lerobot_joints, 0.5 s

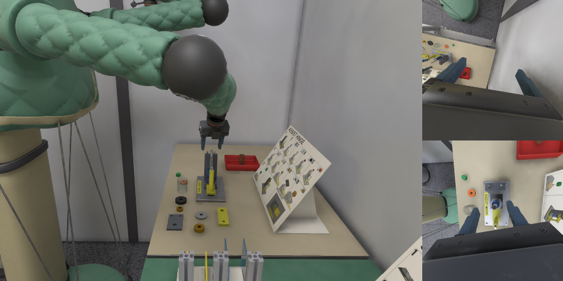R joints 83 29 -108 111 -97 50 -20, 621 76 202, -8 38 -92, 98 21 0, 60. L joints 99 -7 63 137 64 102 46, 301 577 641, 0 0 -100, 0 100 0, 110. Torso joints 864. Base. Camera 586 -992 602, 3 94 -33, 100 -2 3
{"right_j1.pos": 82.7, "right_j2.pos": 28.8, "right_j3.pos": -108.5, "right_j4.pos": 111.3, "right_j5.pos": -97.3, "right_j6.pos": 50.2, "right_j7.pos": -20.0, "right_grip.pos": 55, "left_j1.pos": 98.6, "left_j2.pos": -7.2, "left_j3.pos": 63.3, "left_j4.pos": 136.9, "left_j5.pos": 63.8, "left_j6.pos": 102.3, "left_j7.pos": 45.6, "left_grip.pos": 100, "t1.pos": 863.9, "forward.pos": 0.0, "left.pos": 0.0, "turn_left.pos": 0.0}

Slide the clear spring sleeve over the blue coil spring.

{"right_j1.pos": 82.1, "right_j2.pos": 31.8, "right_j3.pos": -110.7, "right_j4.pos": 122.1, "right_j5.pos": -106.4, "right_j6.pos": 50.4, "right_j7.pos": -9.3, "right_grip.pos": 55, "left_j1.pos": 98.5, "left_j2.pos": -7.3, "left_j3.pos": 63.4, "left_j4.pos": 136.9, "left_j5.pos": 63.9, "left_j6.pos": 102.3, "left_j7.pos": 45.6, "left_grip.pos": 100, "t1.pos": 864.7, "forward.pos": 0.0, "left.pos": 0.0, "turn_left.pos": 0.0}
